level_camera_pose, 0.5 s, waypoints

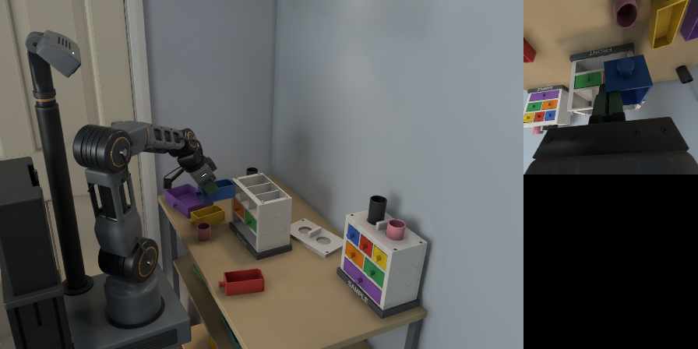R -139 671 1321, 42 88 21, -45 0 89, 2. Base. Camera 870, 1 42 91, 100 -2 0
R465668580542588521455500589002 B500500500

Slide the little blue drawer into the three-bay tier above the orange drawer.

R466671581541589521454500589004
